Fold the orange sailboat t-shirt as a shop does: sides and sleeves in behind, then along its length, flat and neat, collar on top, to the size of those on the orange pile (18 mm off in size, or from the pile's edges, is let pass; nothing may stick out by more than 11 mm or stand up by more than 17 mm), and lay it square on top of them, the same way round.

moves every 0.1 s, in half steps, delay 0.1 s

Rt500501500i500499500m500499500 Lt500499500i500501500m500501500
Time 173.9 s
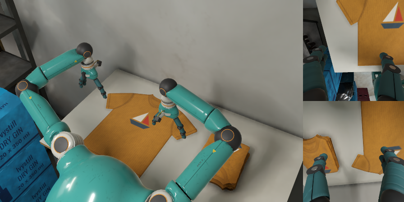C544 R506783496500600500420500560126t500425646i512574647m488574647e555738442 L415783560500600500580500440126t500575645i512426647m488426647e354745521

R497502498t500509500i500491500m500491500 L506502502t500491500i500509500m500509500
R492506497t500512500i500488500m500488500 L516504502t500488500i500512500m500512500
R486508495t500511499i500489499m500489499 L528508502t500489500i500511500m500511500
R483512493500498500500t500508499i500490499m500490499 L539512503500498500500t500492500i500511500m500511500
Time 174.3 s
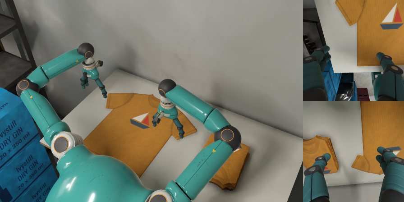C544 R505784496500600500420500560111t500435646i512563647m488563647e555738442 L417784561500600500580500440112t500565646i512436647m488436647e355745522

R477516491t500506500i500489500m500489500 L551516507t500493500i500511500m500511500
R471520489t500506500i500488500m500488500 L563518508t500494500i500511500m500511500
R465520487500498500500t500506500i500488500m500488500 L572522509500498500500t500494500i500511500m500511500
R463522486t500507500i500488500m500488500 L577524508t500494500i500511500m500511500
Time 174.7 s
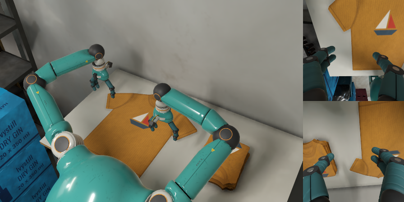C544 R499788494500600500420500559089t500443646i512550647m488550647e554739444 L429787562500600499581500441090t500556646i512449647m488449647e363741526

R463524486500498500500t500508500i500495500m500495500 L579524509501498498500t500493500i500510500m500510500
R464524485t500509500i500495500m500495500 L582524509501498498500t500492500i500504500m500504500
R462524485500498500500t500509500i500496500m500496500 L582524509t500491500i500504500m500504500
R462524485t500500501i500499500m500499500 L579524509500498500500t500491500
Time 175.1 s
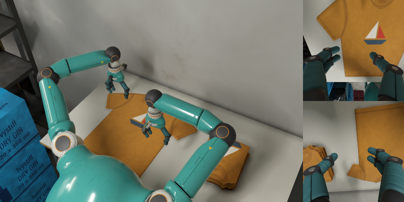C544 R490793490501600500419500558069t500454646i512541647m488541647e551740448 L449793564500600500582500442071t500547646i512459647m488459647e381738534

R462524485499498502500t500506500i500492500m500492500e485500514 L579524509t500499499i500505499m500505499
R462524485499496502500t500504500i500499500m500499500 L581522511501498498500t500488498i500513498m500513498
R462522485t500503499 L581522511t500497500i500502500m500502500
R462524485500498500500t500502500 L579524509501498498500t500499500i500496500m500496500
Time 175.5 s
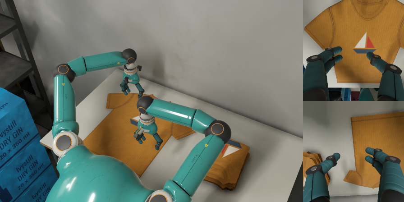C544 R482798488500600500417500556062t500458646i512537647m488537647e548741451 L464798566500600499582500443054t500538645i512467646m488467646e393738537

R464524485500498500500 L580526508i500493501m500493501
R463524486 L580524508500498500500
R463524486500498500500 L580524508
R462524485 L579524509503498500500
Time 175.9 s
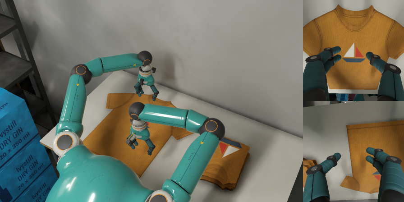C544 R473804484501600500417501555062t500460646i512539647m488539647e542743456 L484804568500600499583500445062t500540645i512461647m488461647e416742538

R462524485500498500500 L581524511503496500500
R462522485500496500500 L581522511
R464522485 L577524508
R466522486 L572522509501498498500
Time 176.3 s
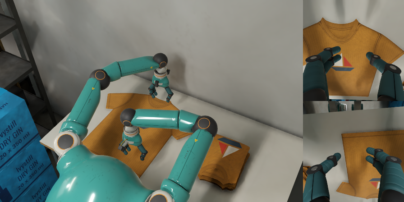C544 R465809481501600500416501554062t500460646i512539647m488539647e536744461 L502809570500600500584500446062t500540645i512461647m488461647e436749535

R469520488500498503500 L563520508
R475516490e481500509 L553514508
R481512492 L543512508
R486508495 L531508505
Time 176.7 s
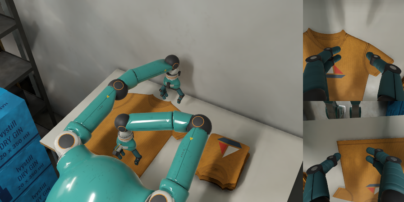C544 R460812479500600500415500553062t500460646i512539647m488539647e532745463 L513812571500600500585500447062t500540645i512461647m488461647e450755529

R491506499 L514506500502498501500e552530458
R496502499 L504502501e523510482
L502500501e506500495
hold
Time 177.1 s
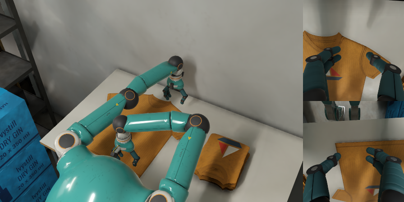C544 R458813478500600500415500553062t500460646i512539647m488539647e531745464 L516814571500600500585500447062t500540645i512461647m488461647e461762520

hold
hold
R499508502 L499508502
R499516502 L499516502
R499524504 L499524502e489502512
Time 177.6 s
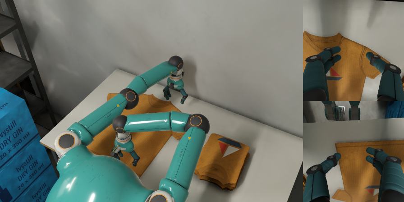C544 R458814478500600500415500553062t500460646i512539647m488539647e530746464 L516814572500600500585500447062t500540645i512461647m488461647e461762520

R498528506498498499500 L498528499498500499500
R497532505 L496530499
R497532505 L497532500
R498532503 L498532499
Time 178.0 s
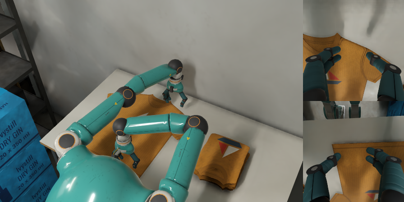C544 R457821479500600499415501552062t500460646i512539647m488539647e529750466 L515821572500600500585500447062t500540645i512461647m488461647e457762524

R498530503 L497530498
R498526503 L496526499
R498518503 L497520500
R499510502 L500510500
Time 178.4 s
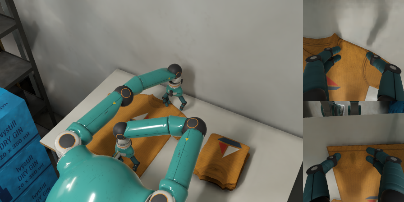C544 R457827480500600499415501552062t500460646i512539647m488539647e528754467 L514827571500600500585500447062t500540645i512461647m488461647e455763526

hold
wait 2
R500500500 L500500500
R500502500 L500504500
R500506500 L500506500
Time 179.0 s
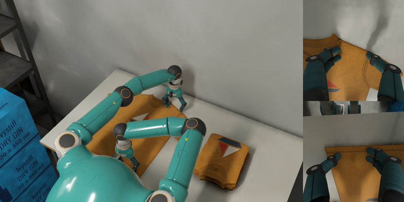C544 R457828480500600499415501552062t500460646i512539647m488539647e528754467 L514828571500600500585500447062t500540645i512461647m488461647e455763526

R500506500 L500506500
R500506500 L500506500
R500506500 L500508500
R500506500 L500508500
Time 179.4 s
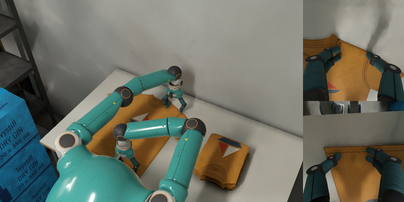C544 R457829480500600499415501552062t500460646i512539647m488539647e528755467 L514829571500600500585500447062t500540645i512461647m488461647e455764526

R500506500501500498500 L500508500
R500506500
hold
L500508500
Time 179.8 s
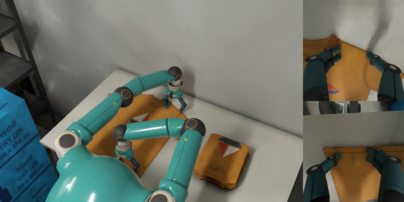C544 R457829480500600500415500552061t500460646i512538646m488538646e528755467 L514829571500600500585500448062t500540645i512461647m488461647e455764526

hold
Ri500502501
Rm500502501
hold
Rt500500499
hold
Rt500505500i500495500m500495500 Lt500495500i500505500m500505500
R501506498499500502500 L500508500499500502500
Rt500505500i500495500m500495500 Lt500495500
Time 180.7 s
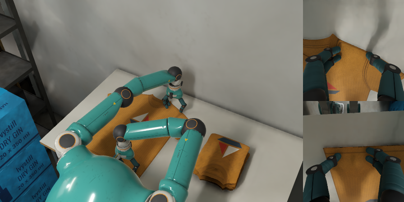C544 R456829480499600501415499552056t500463645i512536647m488536647e529755467 L514829571499600500585501448058t500537645i512463647m488463646e456765526

R503506500t500505500i500495500m500495500 Lt500495500i500505500m500505500
Rt500505500i500495500m500495500 Lt500495500i500505500m500505500
Rt500505500i500495500m500495500 Lt500495500i500505500m500505500
Rt500505500i500495500m500495500 Lt500495500i500505500m500505500
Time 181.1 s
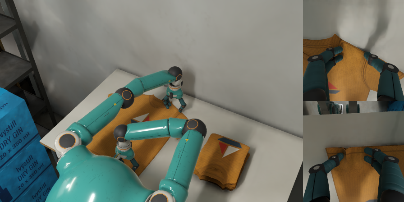C544 R456829480499600501415499552048t500467645i512533647m488533647e529755467 L514829571499600500585501448050t500534645i512466647m488466646e456765525

Rt500505500i500495500m500495500 L500510500t500495500i500505500m500505500
Rt500505500i500495500m500495500 Lt500495500i500505500m500505500
Rt500505500i500495500m500495500 L500508500t500495500i500505500m500505500
Rt500505500i500495500m500495500 Lt500495500i500505500m500505500
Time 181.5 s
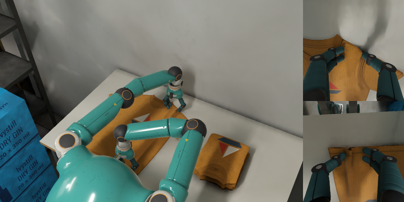C544 R456829480499600501415499552038t500474645i512528647m488529647e529755467 L515829571499600500585501448040t500528645i512471646m488471646e456765525

Rt500505500i500495500m500495500 Lt500495500i500505500m500505500
Rt500505500i500495500m500495500 Lt500495500i500505500m500505500
Rt500505500i500495500m500495500 Lt500495500i500505500m500505500
Rt500505500i500495500m500495500 Lt500495500i500505500m500505500
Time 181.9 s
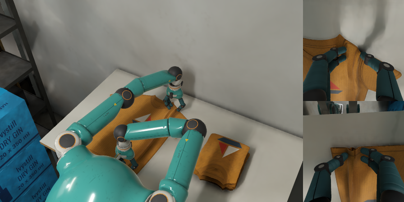C544 R456829480499600501415499552027t500479645i512523646m488524646e529755467 L515829571499600500585501448029t500523645i512476646m488476646e456765525

Rt500505500i500496500m500496500 Lt500495500i500505500m500505500
Rt500505500i500496500m500496500 Lt500496500i500504500m500504500
Rt500505500i500496500m500496500 Lt500496500i500504500m500504500
Rt500505500i500496500m500496500 Lt500496500i500504500m500504500
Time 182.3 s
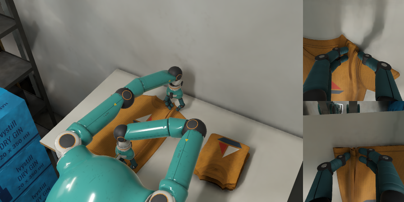C544 R457829480499600500415499552018t500485645i512520646m488520646e529755467 L515829571499600500585501448021t500518645i512481646m488480646e456765525

R503506500t500505500i500496500m500496500 Lt500496500i500504500m500504500
Rt500505500i500496501m500496501 Lt500496500i500504500m500504500
Rt500505500i500496501 Lt500496500i500504500m500504500
Rt500505500i500496500m500496500 Lt500496500i500504500m500504500
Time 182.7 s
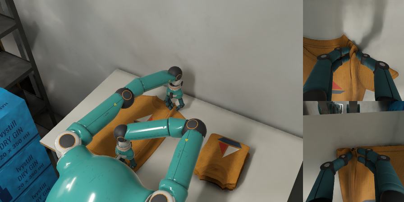C544 R457829481499600500415499552008t500490646i512516647m488516647e529755467 L515829571499600500585501448012t500513645i512485646m488484646e456765525

Rt500506500i500495500m500495500 Lt500496500i500504500m500504500
Rt500506500i500494500m500495500 Lt500496500i500504500m500504500
Rt500502499m500495500 Lt500496500i500504500m500504500
R501506498i500497500m500494500 Lt500495500i500504500m500504500
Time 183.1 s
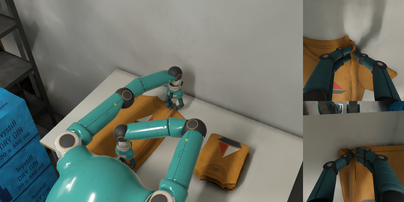C544 R457829480499600500415499552004t500493647i512513647m488514647e529755467 L515829571499600500585500448006t500510645i512488646m488487646e456765525

Ri500499499m500493499 Lt500495500i500505500m500505500
Rm500493499 Lt500500499i500505500m500505500
Rt500507497i500495498m500495498 Li500506500m500506500
Rt500518491i500486495m500487494 Lt500500499i500507499m500507499
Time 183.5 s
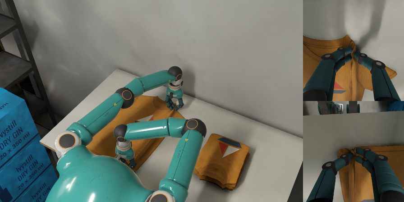C544 R456829480499600501415499552003t500491646i512513647m488510647e529755467 L515829571499600500585500448003t500510646i512491647m488490647e456765525

Rt500528483i500478490m500479489 Li500507499m500507499
Rt500531480i500476488m500476488 Lt500499499i500501499m500504499
Lt500487494i500510495m500510495
Rm500477488 Lt500476487i500518490m500518490
Lt500469482i500524487m500523487
hold
Lt500470482
hold
R503500500 L500506500
R501492498 L499500502500502500500
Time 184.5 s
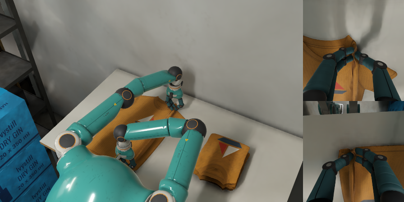C544 R457829480499600500415499552001t500493646i512511646m488510646e529755467 L515829571499600500585501448000t500511645i512494646m488494646e456765525

R498482499500500497500 L499488502
R497470500 L498474503
R497462500 L498462503
R499456502 L495454504501498498500
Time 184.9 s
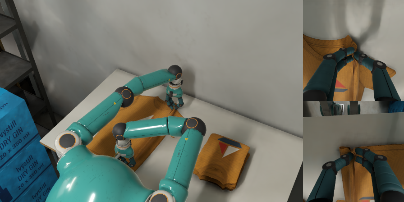C544 R456826480500600500415500552000t500493646i512511646m488510646e528753467 L514827572499600500585501447000t500509645i512495646m488494646e456763526

R499454502500498500500 L494452505
R499454502 L491454506500498500500
R500456500500498500500 L492456504500498500500
R500456500500496500500 L490456507500496500500
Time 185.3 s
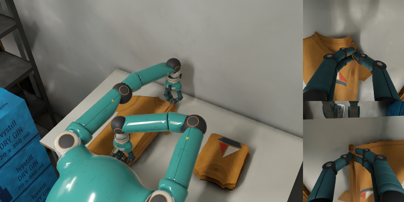C544 R456816481500600500414500552000t500493646i512511646m488510646e528748466 L513816573500600500585500448000t500509645i512495646m488494646e454758526

R503458500498494499500 L486456510498494499500
R504458501498494499500e500472490 L483458510498494499500
R506460499498494499500 L481460513498492499500
R508460496498492499500 L478460514498490499500
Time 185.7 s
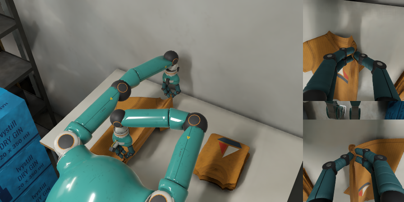C544 R457806481501600500412501548000t500493646i512511646m488510646e529743464 L510807575500600500587500451000t500509645i512495646m488494646e453754526

R511462495500490497500 L475462514498490499500
R512462496500488497500 L474462516500488497500
R512466496498488499500 L472464515500488497500
R511470498498488499500 L474470513498490499500
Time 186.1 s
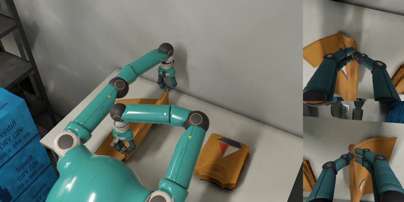C544 R459797480502600499409502541000t500493646i512510646m488510646e530738461 L504797578502600499591498459000t500509645i512495646m488494646e449749528

R511476498500490497500 L477476511500490500500
R508482499500494497500 L484482508500492500500
R506488499498496499500 L488488506
L496498502500498500500
